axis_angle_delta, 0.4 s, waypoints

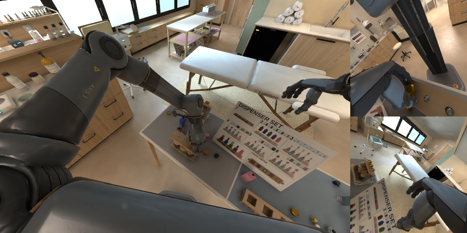R 524 -394 1247, 0 1 -100, 100 8 0, 68, tips 17 4 124, 27 89 125, 6 89 125, -16 89 121. L 383 -34 1024, -1 2 -100, 90 43 0, 39, tips 17 -19 123, 26 -74 124, 6 -74 124, -13 -41 62. Base. Camera 124 11 1582, 60 11 -79, 17 -99 0

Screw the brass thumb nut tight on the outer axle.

right position: 0.0 0.2 0.1; rotation: -1.00 -0.09 0.01 0.1; gripper: 6.8; thumb: 0.0 0.0 0.0; index: 0.0 0.1 0.0; middle: 0.0 0.0 0.0; ring: 0.0 0.0 0.0
left position: -0.1 0.0 0.1; rotation: -0.01 -0.01 1.00 47.6; gripper: 3.9; thumb: 0.0 0.0 0.0; index: 0.0 0.0 0.0; middle: 0.0 0.0 0.0; ring: 0.0 0.1 0.3
base: 0.0 0.0 0.0
